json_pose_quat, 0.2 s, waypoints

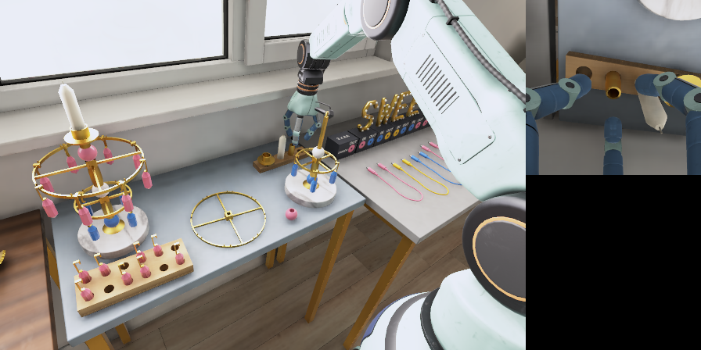R 588 -202 94, 2 2 -100, 33 94 3, 46, tips 0 -31 147, 27 15 146, -27 15 147. Base. Camera -16 363 574, 63 -46 -62, -54 -84 7
{"arm": {"position": [0.588, -0.202, 0.094], "rotation": [0.006, 0.169, 0.985, 0.012], "gripper": 0.046, "thumb": [0.000, -0.031, 0.147], "index": [0.027, 0.015, 0.146], "middle": [-0.027, 0.015, 0.147]}, "base": [0.000, 0.000, 0.000]}

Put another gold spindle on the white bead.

{"arm": {"position": [0.602, -0.196, 0.083], "rotation": [0.004, 0.148, 0.989, -0.002]}}
